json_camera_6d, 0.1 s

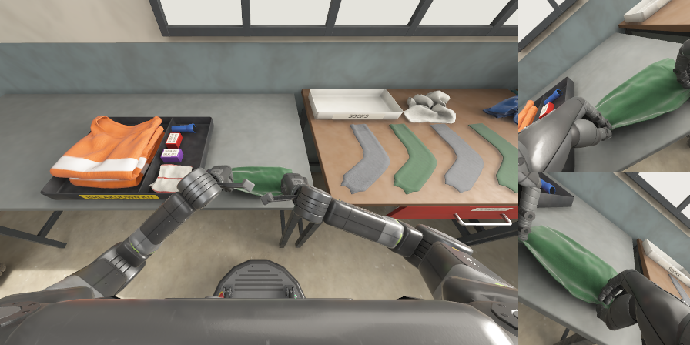R 93 75 617, -7 49 87, 0 -87 49, 5, tips 16 40 122, 21 59 124, 4 62 124, -13 59 122, -28 61 110. L -101 54 593, 6 55 83, 0 84 -55, 0, tips 16 -44 125, 23 -55 127, 4 -44 124, -13 -47 121, -28 -49 109. Base. Head 0 52. Camera 562, 0 -58 -82
{"right": {"position": [0.093, 0.075, 0.617], "rotation": [-0.997, -0.038, -0.063, 0.002, -0.871, 0.492], "gripper": 0.005, "thumb": [0.016, 0.040, 0.122], "index": [0.021, 0.059, 0.124], "middle": [0.004, 0.062, 0.124], "ring": [-0.013, 0.059, 0.122], "little": [-0.028, 0.061, 0.110]}, "left": {"position": [-0.101, 0.054, 0.593], "rotation": [0.998, -0.038, -0.052, 0.003, 0.836, -0.549], "gripper": 0.000, "thumb": [0.016, -0.044, 0.125], "index": [0.023, -0.055, 0.127], "middle": [0.004, -0.044, 0.124], "ring": [-0.013, -0.047, 0.121], "little": [-0.028, -0.049, 0.109]}, "base": [0.000, 0.000, 0.000], "head": [0.002, 0.908]}

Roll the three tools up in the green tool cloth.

{"right": {"position": [0.093, 0.075, 0.618], "rotation": [-0.997, -0.038, -0.064, 0.002, -0.872, 0.490], "gripper": 0.000, "thumb": [0.019, 0.063, 0.111], "index": [0.020, 0.046, 0.119], "middle": [0.004, 0.055, 0.122], "ring": [-0.013, 0.058, 0.121], "little": [-0.027, 0.061, 0.110]}, "left": {"position": [-0.101, 0.054, 0.594], "rotation": [0.998, -0.038, -0.052, 0.003, 0.836, -0.549], "gripper": 0.000, "thumb": [0.022, -0.092, 0.095], "index": [0.018, -0.023, 0.111], "middle": [0.006, -0.033, 0.117], "ring": [-0.013, -0.047, 0.122], "little": [-0.028, -0.049, 0.109]}, "base": [0.000, 0.000, 0.000], "head": [0.001, 0.908]}
